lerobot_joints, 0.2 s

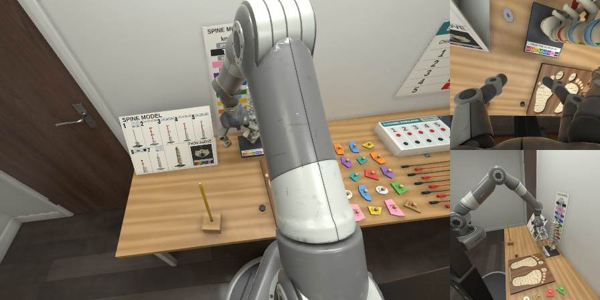R joints 51 46 4 91 -28 52 86, 436 -468 187, -10 -8 -99, -73 -67 12, 72, tips 0 -49 176, 30 125 157, 0 46 178, -30 123 159. Torso joints 854. Base. Camera 156 71 858, 35 -53 -77, -88 -47 -8
{"j1.pos": 50.6, "j2.pos": 45.7, "j3.pos": 3.7, "j4.pos": 91.2, "j5.pos": -27.6, "j6.pos": 51.9, "j7.pos": 86.2, "grip.pos": 47, "thumb_x.pos": 0.0, "thumb_y.pos": -48.8, "thumb_z.pos": 175.9, "index_x.pos": 30.3, "index_y.pos": 124.6, "index_z.pos": 156.7, "middle_x.pos": 0.0, "middle_y.pos": 46.5, "middle_z.pos": 178.4, "ring_x.pos": -30.3, "ring_y.pos": 122.7, "ring_z.pos": 158.8, "t1.pos": 853.7, "forward.pos": 0.0, "left.pos": 0.0, "turn_left.pos": 0.0}

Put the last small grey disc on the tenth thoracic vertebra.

{"j1.pos": 46.9, "j2.pos": 53.5, "j3.pos": -0.7, "j4.pos": 80.0, "j5.pos": -23.9, "j6.pos": 58.4, "j7.pos": 103.4, "grip.pos": 47, "thumb_x.pos": 0.0, "thumb_y.pos": -48.8, "thumb_z.pos": 175.8, "index_x.pos": 30.3, "index_y.pos": 123.9, "index_z.pos": 157.4, "middle_x.pos": 0.0, "middle_y.pos": 46.5, "middle_z.pos": 178.5, "ring_x.pos": -30.3, "ring_y.pos": 125.0, "ring_z.pos": 157.2, "t1.pos": 853.7, "forward.pos": -0.2, "left.pos": 0.0, "turn_left.pos": 0.0}
